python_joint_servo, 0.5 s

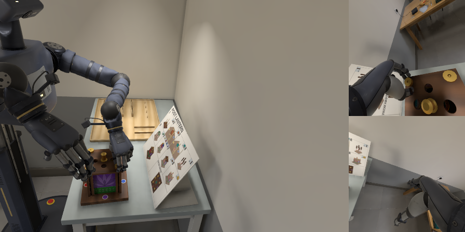R joints 94 95 -62 126 82 -90 45, 400 -420 418, 0 0 -100, 97 -26 0, 96, tips 15 -12 123, 21 106 124, 4 106 125, -13 107 122, -28 104 102. L joints 70 8 -87 98 49 -63 40, 454 -149 169, -1 0 -100, -59 81 0, 30, tips 15 -24 124, 24 -69 125, 6 -69 125, -10 -41 64, -22 -40 58. Torso joints 763. Base. Camera 615 -836 817, 5 87 -50, 99 1 11
right.servo_j([1.646, 1.654, -1.084, 2.202, 1.435, -1.573, 0.777])
right.gripper.move(0.096)
right.move_thumb(0.015, -0.012, 0.123)
right.move_index(0.021, 0.106, 0.124)
right.move_middle(0.004, 0.106, 0.125)
right.move_ring(-0.013, 0.107, 0.122)
right.move_little(-0.028, 0.104, 0.102)
left.servo_j([1.230, 0.147, -1.513, 1.717, 0.849, -1.102, 0.696])
left.gripper.move(0.030)
left.move_thumb(0.015, -0.024, 0.124)
left.move_index(0.024, -0.069, 0.125)
left.move_middle(0.006, -0.069, 0.125)
left.move_ring(-0.010, -0.041, 0.064)
left.move_little(-0.022, -0.040, 0.058)
torso.move(0.763)
base.move(0.000, 0.000, 0.000)

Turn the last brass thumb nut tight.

right.servo_j([1.648, 1.649, -1.081, 2.201, 1.436, -1.579, 0.779])
left.servo_j([1.190, -0.089, -1.529, 1.646, 0.549, -1.724, 1.616])
left.gripper.move(0.018)
left.move_thumb(0.015, -0.031, 0.124)
left.move_index(0.024, -0.064, 0.125)
left.move_middle(0.006, -0.062, 0.125)
left.move_ring(-0.010, -0.040, 0.066)
left.move_little(-0.021, -0.039, 0.060)
torso.move(0.761)
